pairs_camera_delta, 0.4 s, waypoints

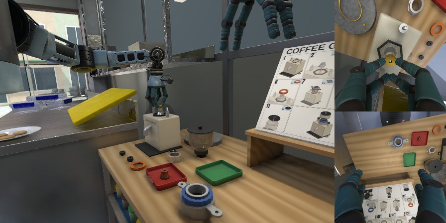R 171 -147 380, 6 98 18, -36 -15 92, 112, tips 19 -66 131, 19 66 131, -19 66 131, -19 -66 131. L -50 -35 883, -1 97 23, -62 18 -77, 18, tips 19 17 131, 19 -17 131, -19 -7 127, -19 5 127. Base. Camera 324, -6 -98 -18

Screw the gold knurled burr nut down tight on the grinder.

R: position x=+0 y=+0 z=+0 rotation rx=+0.1 ry=+0.0 rz=+0.0 | L: position x=-1 y=+1 z=-2 rotation rx=-0.6 ry=-9.3 rz=-1.7 grip=-14 thumb thumb_x=+0 thumb_y=-1 thumb_z=+0 index index_x=+0 index_y=+2 index_z=-1 middle middle_x=+0 middle_y=+0 middle_z=-1 ring ring_x=+0 ring_y=+0 ring_z=-1 | base forward=+0 left=+0 turn_left=+0.0
